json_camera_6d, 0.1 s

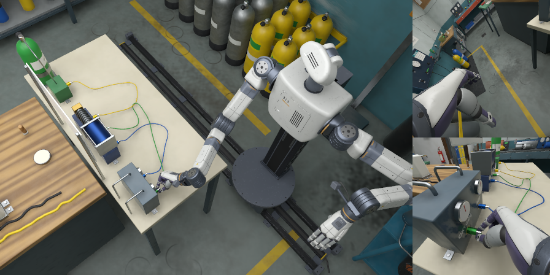R -225 245 1570, -54 71 46, -64 -70 33, 0, tips 13 38 125, 16 55 127, 6 44 63, -10 42 57, -22 41 52. L 437 355 1257, -6 47 88, 75 -56 35, 96, tips 15 12 123, 21 -106 124, 4 -106 125, -13 -107 122, -28 -104 102. Base. Camera 1567, 6 -46 -88
{"right": {"position": [-0.225, 0.245, 1.570], "rotation": [-0.553, 0.119, -0.825, -0.637, -0.698, 0.326], "gripper": 0.000, "thumb": [0.013, 0.038, 0.125], "index": [0.016, 0.055, 0.127], "middle": [0.006, 0.044, 0.063], "ring": [-0.010, 0.042, 0.057], "little": [-0.022, 0.041, 0.052]}, "left": {"position": [0.437, 0.355, 1.257], "rotation": [-0.653, -0.689, 0.316, 0.755, -0.556, 0.348], "gripper": 0.096, "thumb": [0.015, 0.012, 0.123], "index": [0.021, -0.106, 0.124], "middle": [0.004, -0.106, 0.125], "ring": [-0.013, -0.107, 0.122], "little": [-0.028, -0.104, 0.102]}, "base": [0.000, 0.000, 0.000]}

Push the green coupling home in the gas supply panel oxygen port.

{"right": {"position": [-0.224, 0.245, 1.570], "rotation": [-0.544, 0.119, -0.831, -0.645, -0.692, 0.323], "gripper": 0.000, "thumb": [0.018, 0.061, 0.115], "index": [0.021, 0.028, 0.114], "middle": [0.006, 0.044, 0.063], "ring": [-0.011, 0.042, 0.056], "little": [-0.021, 0.041, 0.052]}, "left": {"position": [0.436, 0.357, 1.257], "rotation": [-0.653, -0.689, 0.315, 0.755, -0.557, 0.346], "gripper": 0.096, "thumb": [0.015, 0.012, 0.123], "index": [0.021, -0.106, 0.124], "middle": [0.004, -0.106, 0.125], "ring": [-0.013, -0.107, 0.122], "little": [-0.028, -0.104, 0.102]}, "base": [0.000, 0.000, 0.000]}
